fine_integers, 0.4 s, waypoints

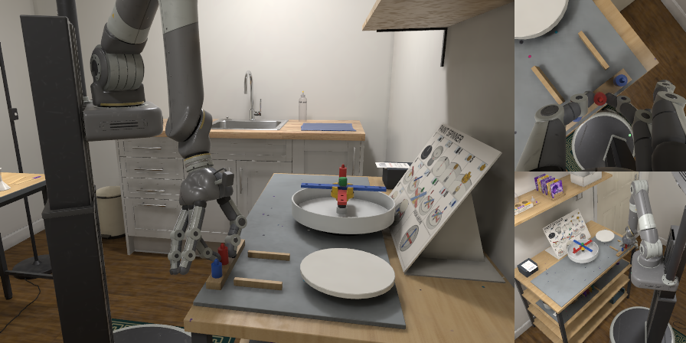R 221 -463 54, 12 -39 -91, -96 -29 0, 14, tips 0 -21 175, 30 103 173, 0 17 177, -30 95 175. Base. Camera 33 -1181 416, 34 91 -25, 93 -36 -2
22072,-46318,5352,22949,-16973,4842,1399,0,-2053,17487,3034,10307,17334,0,1676,17705,-3034,9516,17549,0,0,0

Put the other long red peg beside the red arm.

26382,-45314,8883,23061,-16848,4867,30,0,10,16535,3034,10855,16951,0,-1533,16104,-3034,9461,17573,-3,1,2
